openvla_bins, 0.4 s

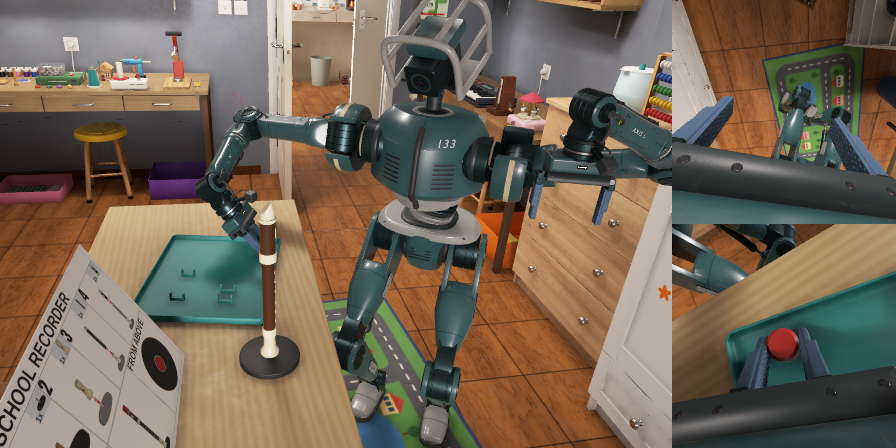R -192 60 1395, 61 74 29, -13 45 -88, 32. L 444 -18 1016, -4 89 45, -99 -10 10, 110. Base. Camera 718, 4 -89 -45

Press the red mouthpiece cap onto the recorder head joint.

131 91 99 128 131 130 0 128 128 128 128 128 128 255 128 128 128
